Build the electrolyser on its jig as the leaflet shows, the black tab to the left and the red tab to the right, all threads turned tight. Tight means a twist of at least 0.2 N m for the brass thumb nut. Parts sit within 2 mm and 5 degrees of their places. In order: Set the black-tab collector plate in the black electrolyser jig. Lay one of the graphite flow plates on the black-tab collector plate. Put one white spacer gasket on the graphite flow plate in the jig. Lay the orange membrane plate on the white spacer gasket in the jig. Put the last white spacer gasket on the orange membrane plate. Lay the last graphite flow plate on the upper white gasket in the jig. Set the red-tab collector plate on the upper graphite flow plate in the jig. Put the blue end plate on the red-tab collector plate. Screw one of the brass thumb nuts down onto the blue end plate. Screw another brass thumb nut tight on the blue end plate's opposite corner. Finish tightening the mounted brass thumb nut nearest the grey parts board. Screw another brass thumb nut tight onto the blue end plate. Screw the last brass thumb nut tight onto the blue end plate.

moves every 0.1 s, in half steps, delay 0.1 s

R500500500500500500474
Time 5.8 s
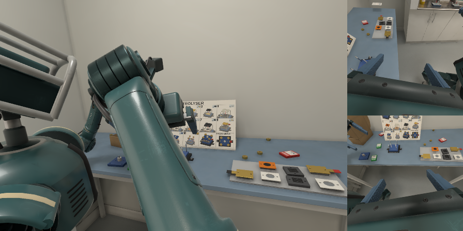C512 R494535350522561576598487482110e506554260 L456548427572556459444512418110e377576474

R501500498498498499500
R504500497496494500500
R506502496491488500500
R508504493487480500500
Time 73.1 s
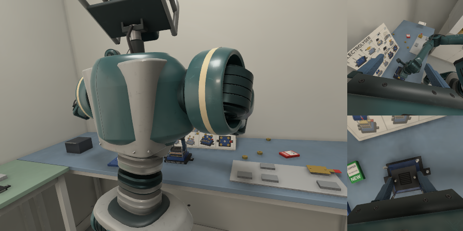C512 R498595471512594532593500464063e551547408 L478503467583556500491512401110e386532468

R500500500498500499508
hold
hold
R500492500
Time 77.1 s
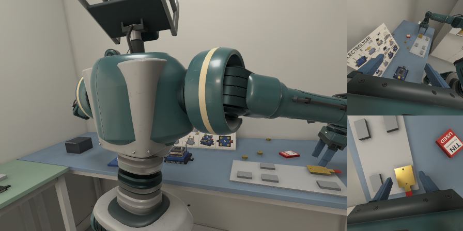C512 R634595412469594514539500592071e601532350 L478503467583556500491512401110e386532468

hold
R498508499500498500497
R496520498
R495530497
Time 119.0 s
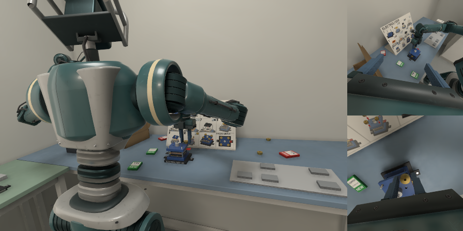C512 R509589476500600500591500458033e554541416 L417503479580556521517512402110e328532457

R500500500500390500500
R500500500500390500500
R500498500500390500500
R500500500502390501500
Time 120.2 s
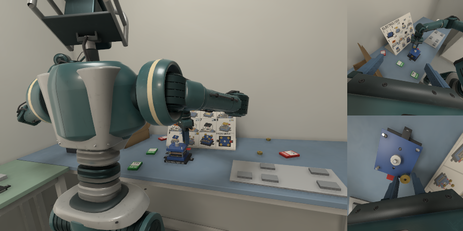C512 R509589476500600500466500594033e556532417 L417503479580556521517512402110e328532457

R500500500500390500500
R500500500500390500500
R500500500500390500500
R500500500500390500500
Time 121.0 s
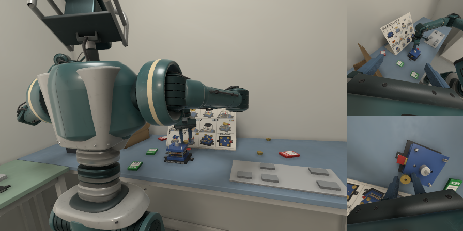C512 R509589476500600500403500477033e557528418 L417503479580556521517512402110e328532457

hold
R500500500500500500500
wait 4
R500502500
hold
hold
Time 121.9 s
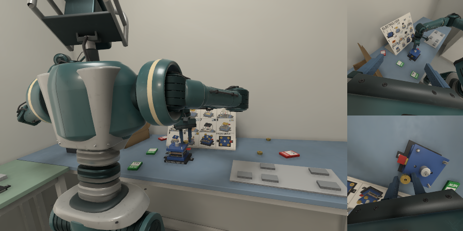C512 R509589476500600500403500475033e557528418 L417503479580556521517512402110e328532457

hold
R500500500500500500482
hold
hold
hold
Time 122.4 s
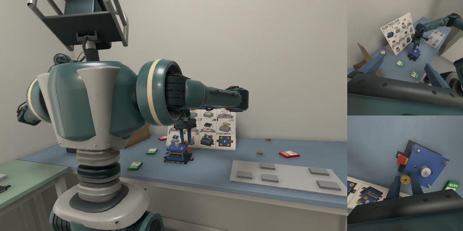C512 R509589476500600500403500475024e557528418 L417503479580556521517512402110e328532457

hold
hold
R502500501500524500500
R502500501500566500500
R502500501500596500500
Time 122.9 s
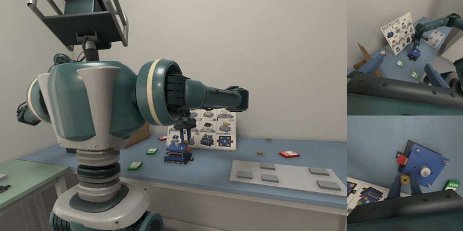C512 R509589476500600500402500481023e557528418 L417503479580556521517512402110e328532457

R502500501500608500500
R502500501500610500500
R502500501500612500500e501504498
R502500501500612500500
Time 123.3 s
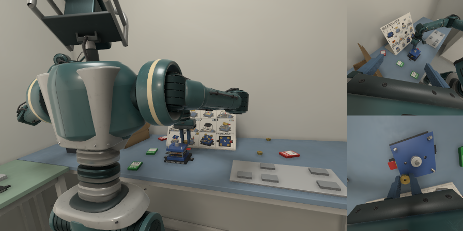C512 R509589476500600500413500550023e557530417 L417503479580556521517512402110e328532457

R503500499499612502500
R503500499499610502500
R503500499499610502500
R503500499498610499500
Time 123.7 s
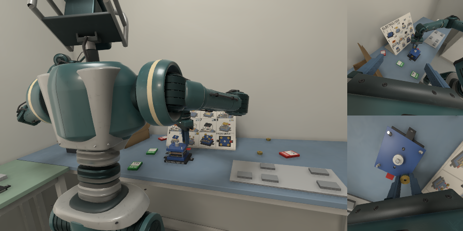C512 R509589476500600500474500597023e556532417 L417503479580556521517512402110e328532457

R503500499498612499500
R503500499498612499500
R503500499499612502500
R503500499499612502500
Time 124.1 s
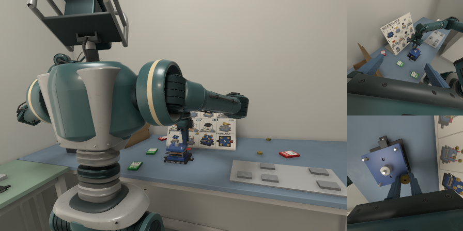C512 R509589476500600500550500587023e556534417 L417503479580556521517512402110e328532457

R503500499497610501500
R501500498497610501500
R501500498497612501500
R501498498499612502500
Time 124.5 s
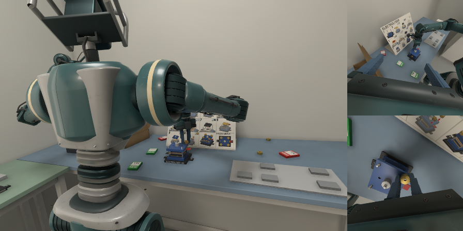C512 R509589476500600500597500526023e555537416 L417503479580556521517512402110e328532457

R501498498499610502500
R501498498500610500500
R500498500499610502500
R500498500499612502500
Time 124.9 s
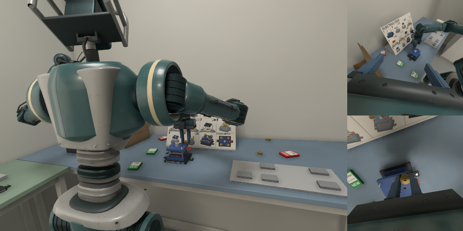C512 R509589476500600501587500450023e554541416 L417503479580556521517512402110e328532457

R500498500499610502500
R500498500500610500500
R500498500500610500500
R500498500499610502500
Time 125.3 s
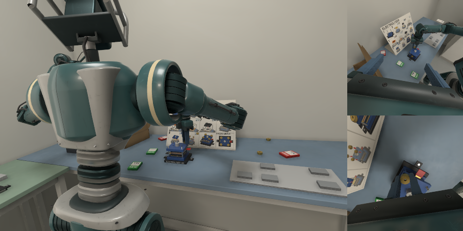C512 R510589476500600500525500403023e553544415 L417503479580556521517512402110e328532457

R500498500499610502500
R500498500499586502500
R500498500500544500500
hold
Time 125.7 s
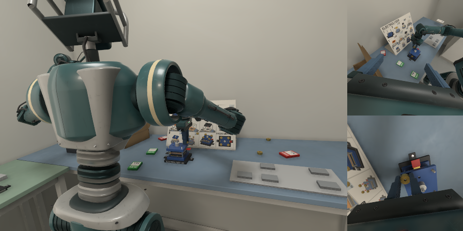C512 R510589476500600500454500411023e551548414 L417503479580556521517512402110e328532457

hold
R499498502500500500510
hold
hold
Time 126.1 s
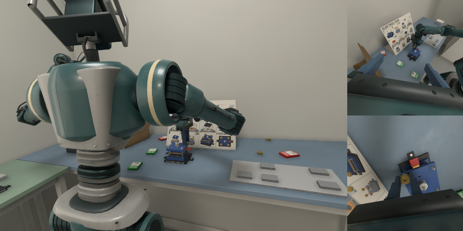C512 R510589476500600500449501414027e550549415 L417503479580556521517512402110e328532457

hold
R501500498500498500500
R501500498500484500500
R501500498500468500500
R501500498500450500500
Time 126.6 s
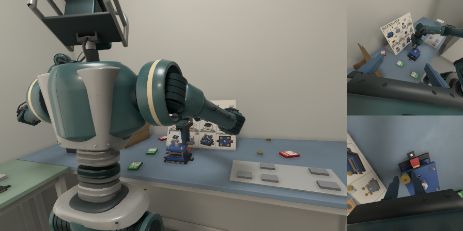C512 R510589476500600501453501412033e551548415 L417503479580556521517512402110e328532457

R501500498500434500500
R500502500500416500500
R500500500500400500500
R500500500500392500500
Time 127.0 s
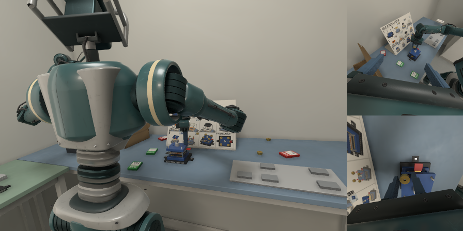C512 R510589476500600500497500400033e552546415 L417503479580556521517512402110e328532457

R500500500500390500500
R500500500501392498500
R500500500501392498500
R500500500500390500500
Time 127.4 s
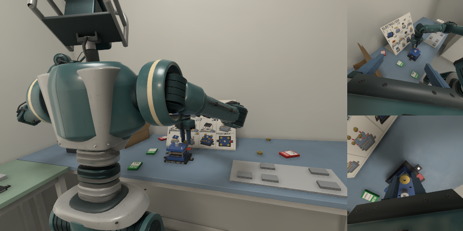C512 R510589476500600500568500427033e554542415 L417503479580556521517512402110e328532457

R501500498500390500500
R500500500502390501500
R500500500500390500500
R500500500500390500500
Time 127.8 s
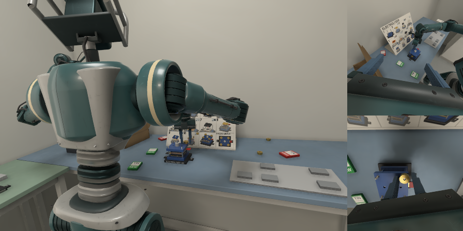C512 R510589476500600500600500496033e555539416 L417503479580556521517512402110e328532457

R500500500500390500500
R500500500500390500500
R500498500500390500500
R500500500500392500500
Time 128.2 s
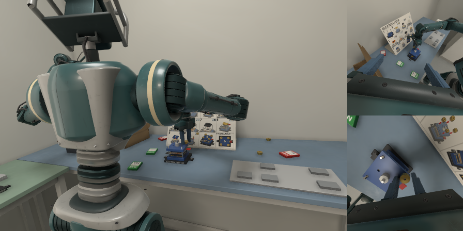C512 R510589476500600500573500568033e556535416 L417503479580556521517512402110e328532457

R500500500502392501500
R501500498502390501500
R500498500500390500500
R500500500500390500500
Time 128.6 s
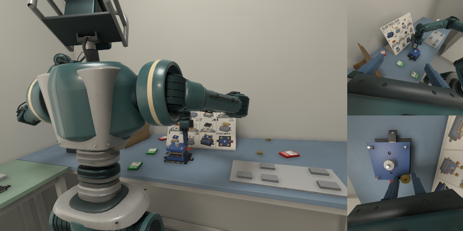C512 R510589476500600500504500600033e557533417 L417503479580556521517512402110e328532457

R500500500500390500500
R502500501501390498500
R500500500501390498500
R500500500500390500500
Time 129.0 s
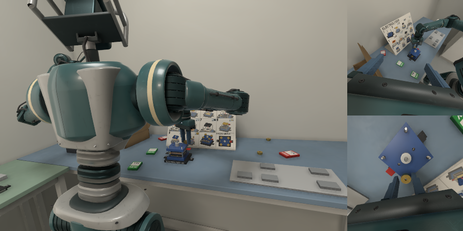C512 R510589476500600500432500573033e557530417 L417503479580556521517512402110e328532457

R500500500500390500500
R500500500500392500500
R500500500500398500500
R500500500500434500500
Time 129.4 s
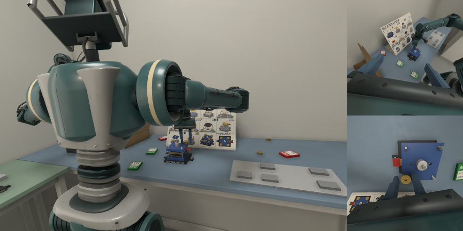C512 R510589476500600500400500504033e557528418 L417503479580556521517512402110e328532457

R500500500500474500500
hold
R500500500500500500500
R500500500500500500482
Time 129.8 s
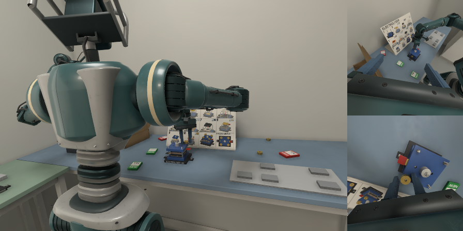C512 R510589476500600500403500475033e557528418 L417503479580556521517512402110e328532457

hold
hold
hold
R502500501500508500500
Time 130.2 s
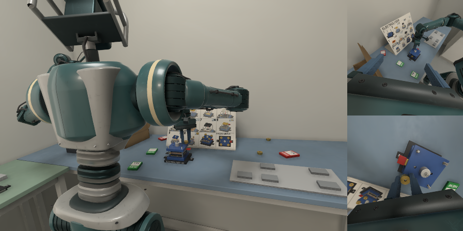C512 R509589476500600500403500474024e557528418 L417503479580556521517512402110e328532457

R502500501500544500500
R502500501500584500500
R502500501500606500500
R502500501500610500500
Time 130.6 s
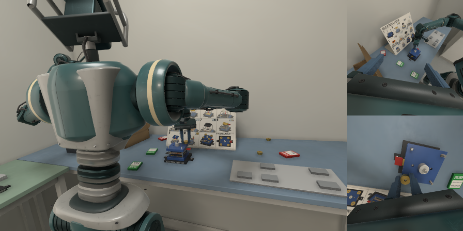C512 R509589476500600500400500503023e557529418 L417503479580556521517512402110e328532457

R504500502500610500500
R504500500500612500500
R504500500499612502500
R504500500499612502500
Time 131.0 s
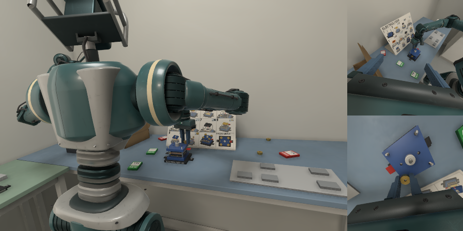C512 R509589476500600500431500573023e557531417 L417503479580556521517512402110e328532457

R504500500500612500500
R505500498498612499500
R505500498498612499500
R505500498498612499500
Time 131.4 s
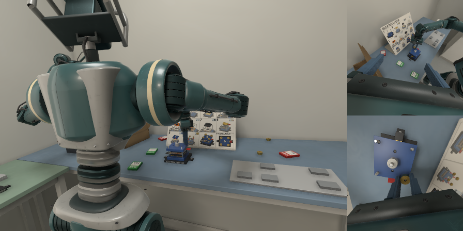C512 R509589476500600501503499600023e556534417 L417503479580556521517512402110e328532457

R506500496497612501500
R504498495497612501500e499506497
R504498495497610501500
R504498495498610499500
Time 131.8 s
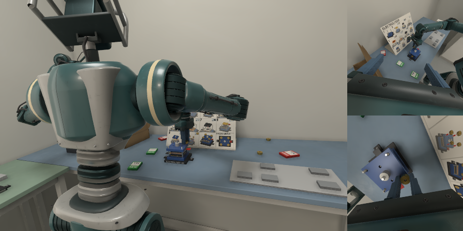C512 R509589476499600501573500568023e556536416 L417503479580556521517512402110e328532457

R503498495497612501500
R503498495497612501500
R503498495497610501500
R501498494497610501500
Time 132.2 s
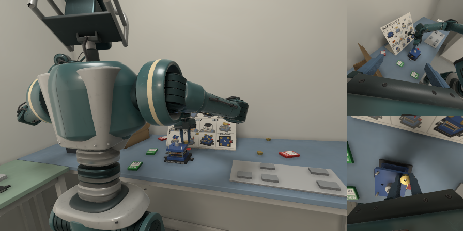C512 R509589476500600501600500497023e555538416 L417503479580556521517512402110e328532457

R501498494497612501500
R500498496497612501500
R500498496498610504500
R500498496498610504500
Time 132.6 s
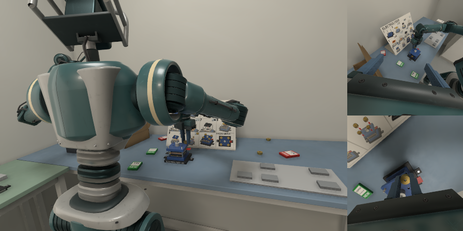C512 R510589476501600501568500427023e554542415 L417503479580556521517512402110e328532457

R497498496499610502500
R497498496499612502500
R497498496499612502500
R498498499499604502500
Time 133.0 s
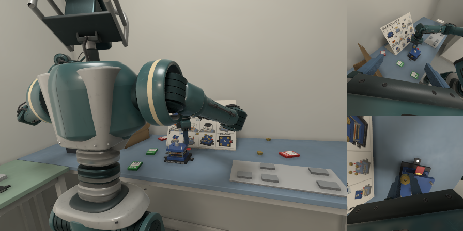C512 R510589476500600501497501400023e552546415 L417503479580556521517512402110e328532457

R498498499499566502500
hold
hold
hold
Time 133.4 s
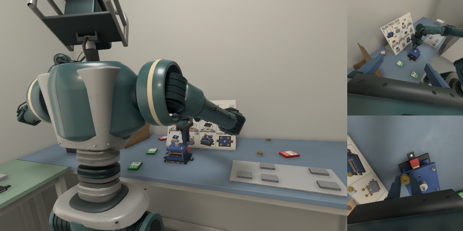C512 R510589476501600500450501414023e551549414 L417503479580556521517512402110e328532457

R498498499499500502510
hold
hold
hold
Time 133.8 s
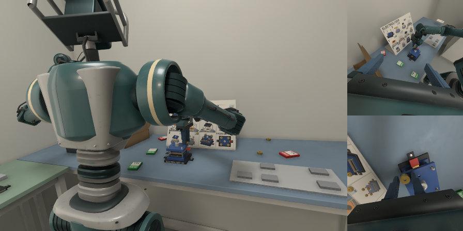C512 R510589476500600500450500414033e551548414 L417503479580556521517512402110e328532457

R500500500500492500500
R503500499500478500500
R503500499500458500500
R503500499500442500500
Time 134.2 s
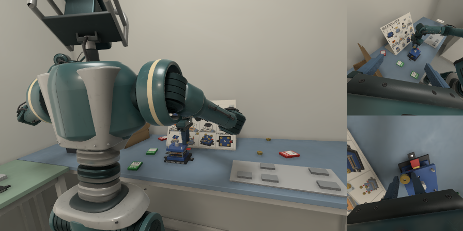C512 R510589476500600500459500409033e551548414 L417503479580556521517512402110e328532457

R500500500501424498500
R500500500501408498500
R500500500500396500500
R500500500500392500500
